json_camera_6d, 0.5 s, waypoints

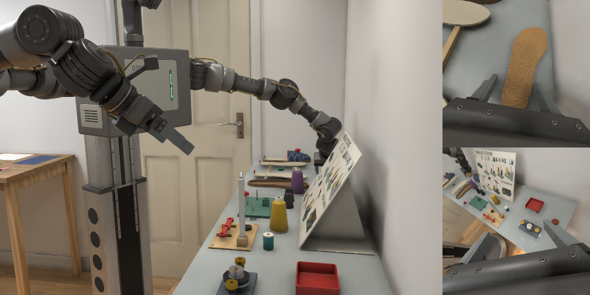R -94 -12 736, 64 57 52, 51 19 -84, 110. L 488 112 1756, 21 61 76, 96 2 -28, 76. Base. Camera 464, -3 -98 -18
{"right": {"position": [-0.094, -0.012, 0.736], "rotation": [0.574, -0.801, 0.170, 0.515, 0.191, -0.836], "gripper": 0.110}, "left": {"position": [0.488, 0.112, 1.756], "rotation": [0.190, -0.792, 0.581, 0.959, 0.023, -0.282], "gripper": 0.076}, "base": [0.000, 0.000, 0.000]}

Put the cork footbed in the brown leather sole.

{"right": {"position": [-0.094, -0.012, 0.736], "rotation": [0.573, -0.801, 0.171, 0.515, 0.190, -0.836], "gripper": 0.110}, "left": {"position": [0.503, 0.103, 1.778], "rotation": [0.207, -0.791, 0.575, 0.952, 0.028, -0.305], "gripper": 0.076}, "base": [0.000, 0.000, 0.000]}
